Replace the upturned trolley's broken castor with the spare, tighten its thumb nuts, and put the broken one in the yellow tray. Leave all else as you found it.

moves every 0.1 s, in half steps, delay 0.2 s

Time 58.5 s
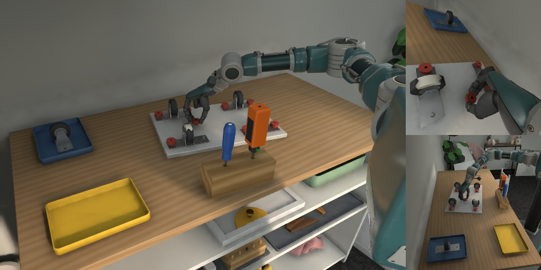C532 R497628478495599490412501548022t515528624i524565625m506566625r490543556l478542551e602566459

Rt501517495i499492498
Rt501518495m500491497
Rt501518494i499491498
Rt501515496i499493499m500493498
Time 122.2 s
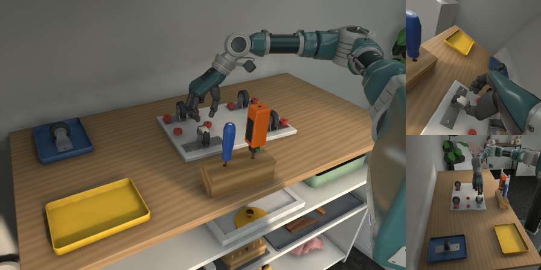C532 R503608449500600500409500459033t515523625i524570625m506571626r490540566l479539559e606558459

R501540496500500500500
R503528497
R501514498
R501506498
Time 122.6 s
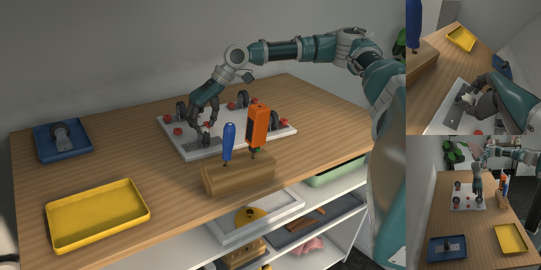C532 R503617449500600500409500459033t515523625i524570625m506571626r490540566l479539559e605559459

hold
R501500496
hold
hold
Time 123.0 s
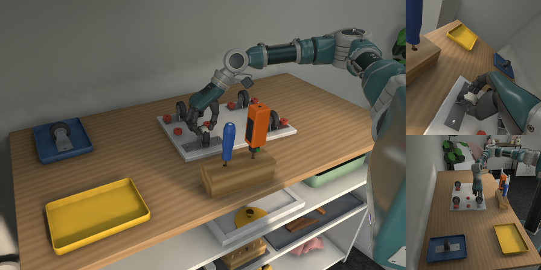C532 R503620449500600500409500459033t515523625i524570625m506571626r490540566l479539559e605560459

Rt500503500i500497500m500497500
Rt501506499m500497499
R503498499t500503500m500498500
Rt500506499i499497499m500497499
Rt500499500i500499500m500499500
Rt500501500i500497500m500498500
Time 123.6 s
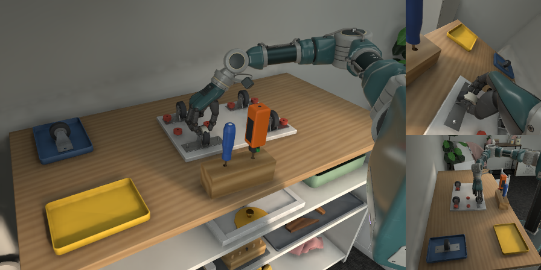C532 R503620449500600500409500459026t515527624i524568625m506568625r490540566l479539559e605560459

Rt500503500i500497500m500496500
Rt500503500i500495500
Rt500504500i500495500m500496500
Rt500499500i499500500m501500500
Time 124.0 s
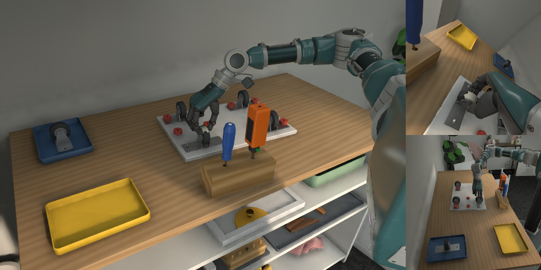C532 R503620450500600500409500459020t515529624i524565625m506565625r490540566l479539559e605560459

Rt501508498i499498499m500497499r500500499l500500499
Rt501515495i499494497m500494497r500500497l500500497
Rt502519493i499491497m499492496
Rt502518494r500500497
R500496496i499491498m500491497r500500497l501501498
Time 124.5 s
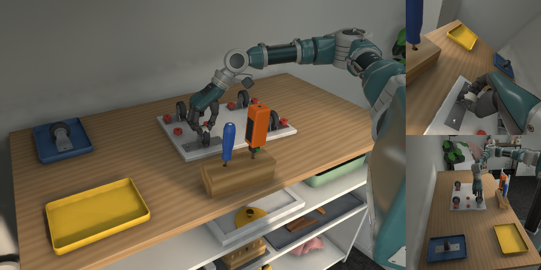C532 R503620450500600500409500459017t515532624i523563625m506563625r490540564l479539558e605560459

R500492496i499491497m500491497l501501498
R501486498r500500497l501501498
R501480498r500500497l500500498
R501474498
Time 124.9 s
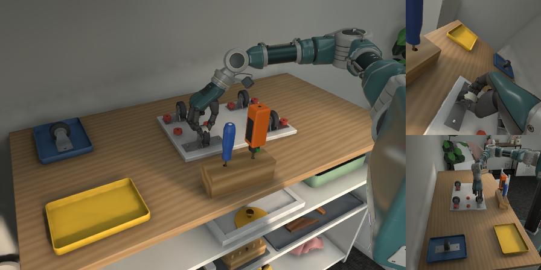C532 R503619449500600500409500459016t515532624i524563625m507563625r490540561l479540555e605560459

R501470496r500501497l500500498
R501478496
hold
Rr500501499l500501499
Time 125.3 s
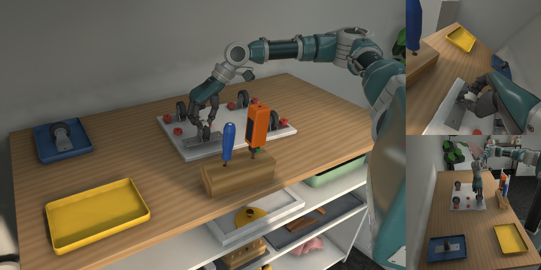C532 R503614450500600500409500459016t515532624i524563625m507563625r490540558l479540553e606559459

hold
R501492498
R501468498r499501499l500501499
R499444497
R500434496
